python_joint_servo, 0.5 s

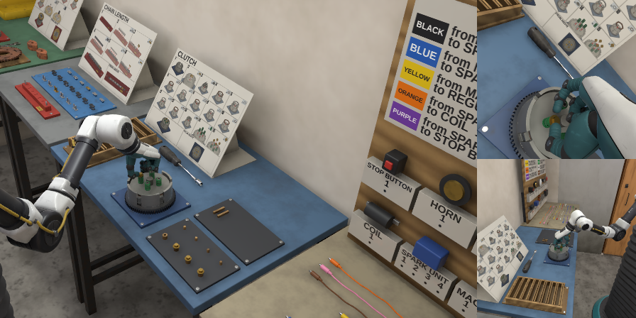R joints 24 5 93 -7 -86 19, 540 -294 953, -7 2 -100, 93 -36 -7, 6, tips 16 32 106, 23 61 108, 7 44 69, -10 41 60, -22 40 55. Torso joints 432. Base. Camera -544 -845 1852, 80 20 -57, 28 -96 7
arm.servo_j([0.420, 0.087, 1.621, -0.120, -1.499, 0.327])
arm.gripper.move(0.006)
arm.move_thumb(0.016, 0.032, 0.106)
arm.move_index(0.023, 0.061, 0.108)
arm.move_middle(0.007, 0.044, 0.069)
arm.move_ring(-0.010, 0.041, 0.060)
arm.move_little(-0.022, 0.040, 0.055)
torso.move(0.432)
base.move(0.000, 0.000, 0.000)

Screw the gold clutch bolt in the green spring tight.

arm.servo_j([0.543, 0.334, 1.482, 0.737, -1.617, -0.748])
arm.gripper.move(0.004)
arm.move_thumb(0.017, 0.034, 0.106)
arm.move_index(0.018, 0.059, 0.108)
arm.move_middle(0.007, 0.044, 0.074)
arm.move_ring(-0.010, 0.040, 0.065)
arm.move_little(-0.021, 0.039, 0.059)
